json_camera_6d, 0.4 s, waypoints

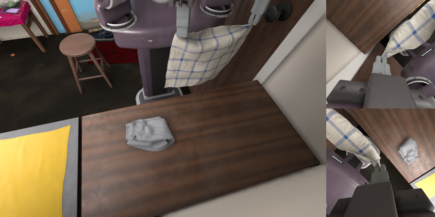R 51 -200 395, 5 57 82, -25 80 -54, 2. L 260 -255 434, 1 61 80, -78 -49 38, 2. Base. Camera 643, 2 -51 -86
{"right": {"position": [0.051, -0.200, 0.395], "rotation": [0.965, 0.180, -0.188, -0.255, 0.804, -0.538], "gripper": 0.002}, "left": {"position": [0.260, -0.255, 0.434], "rotation": [-0.622, 0.626, -0.469, -0.783, -0.491, 0.383], "gripper": 0.002}, "base": [0.000, 0.000, 0.000]}

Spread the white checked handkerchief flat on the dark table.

{"right": {"position": [0.038, -0.215, 0.404], "rotation": [0.938, 0.266, -0.223, -0.345, 0.789, -0.508], "gripper": 0.000}, "left": {"position": [0.260, -0.262, 0.435], "rotation": [-0.644, 0.612, -0.458, -0.765, -0.507, 0.397], "gripper": 0.000}, "base": [0.000, 0.000, 0.000]}
